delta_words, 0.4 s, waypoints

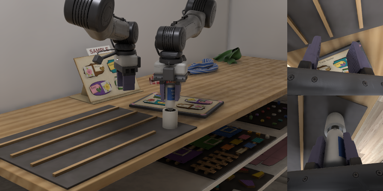R 81 335 1234, 0 100 0, 98 0 -22, 31. L -60 332 1363, 0 100 0, -35 0 94, 50. Base. Camera 441, 0 26 97, 100 0 0

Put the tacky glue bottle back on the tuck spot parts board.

R down 11 tipaway 0 close 3 L right 0 B500500500
